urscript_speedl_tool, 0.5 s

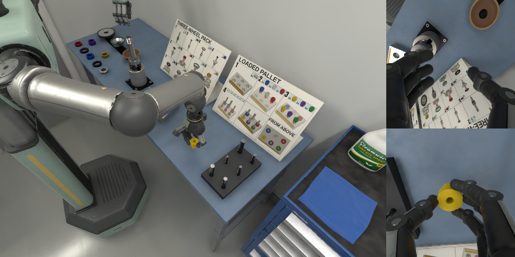R 4 777 551, 0 100 0, -65 -1 76, 32, tips 0 -26 145, 23 9 147, 0 24 147, -23 7 147. L -334 541 1129, 0 100 -1, 21 1 98, 50, tips 0 34 145, 23 -33 146, 0 -33 146, -23 -33 147. Base. Camera 1667, 0 78 62, 100 0 0

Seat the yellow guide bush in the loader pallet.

speedl(in_tool([0.008, 0.212, -0.074, 0.01, 0.01, -0.48]), a=5) # right
rq_move(220) # right
set_thumb([0.000, 0.008, -0.005]) # right
set_index([0.000, -0.002, -0.003]) # right
set_middle([0.000, -0.003, -0.002]) # right
set_ring([0.000, -0.003, -0.002]) # right
speedl(in_tool([0.001, 0.001, 0.000, 0.00, 0.00, 0.00]), a=5) # left
rq_move(155) # left
set_thumb([0.000, 0.000, 0.000]) # left
set_index([0.000, 0.000, 0.000]) # left
set_middle([0.000, 0.000, 0.000]) # left
set_ring([0.000, 0.000, 0.000]) # left
set_base([0.000, 0.000, 0.000])
